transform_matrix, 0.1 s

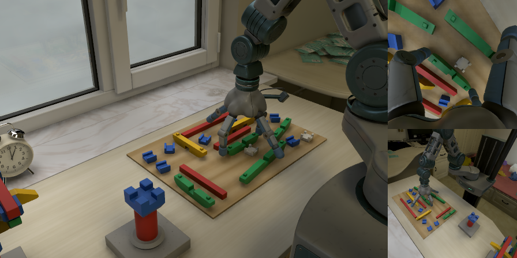R 497 -113 35, 0 0 -100, 0 100 0, 131, tips 0 -75 157, 124 0 138, 0 75 157, -124 0 138. Base. Camera -33 565 568, 63 -59 -51, -68 -73 1
matrix: -1.000 -0.002 0.002 0.497 -0.002 1.000 0.002 -0.113 -0.002 0.002 -1.000 0.035; gripper: 0.131; thumb: 0.000 -0.075 0.157; index: 0.124 0.000 0.138; middle: 0.000 0.075 0.157; ring: -0.124 0.000 0.138
base: 0.000 0.000 0.000

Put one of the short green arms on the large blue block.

matrix: -1.000 -0.002 0.002 0.497 -0.002 1.000 0.002 -0.113 -0.002 0.002 -1.000 0.029; gripper: 0.121; thumb: 0.000 -0.069 0.157; middle: 0.000 0.070 0.157
